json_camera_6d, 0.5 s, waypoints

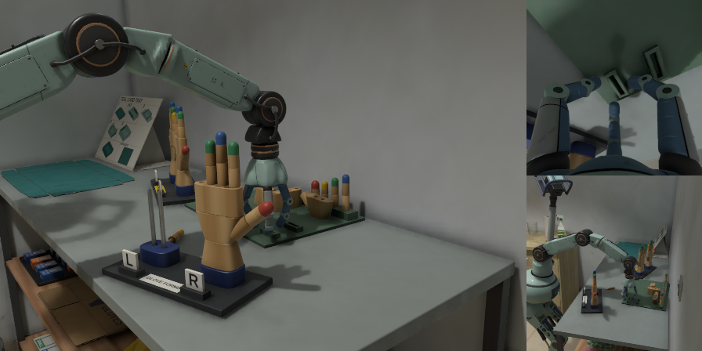R 10 106 1036, 4 98 22, 90 7 -44, 45, tips 0 -30 146, 27 15 147, -26 15 147. Base. Camera 372, -3 -97 -22
{"arm": {"position": [0.010, 0.106, 1.036], "rotation": [0.444, -0.212, 0.870, 0.895, 0.065, -0.441], "gripper": 0.045, "thumb": [0.000, -0.030, 0.146], "index": [0.027, 0.015, 0.147], "middle": [-0.026, 0.015, 0.147]}, "base": [0.000, 0.000, 0.000]}

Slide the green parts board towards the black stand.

{"arm": {"position": [0.010, 0.119, 1.039], "rotation": [0.443, -0.214, 0.871, 0.896, 0.065, -0.440], "gripper": 0.045, "thumb": [0.000, -0.031, 0.146], "index": [0.027, 0.016, 0.147], "middle": [-0.026, 0.015, 0.147]}, "base": [0.000, 0.000, -0.001]}
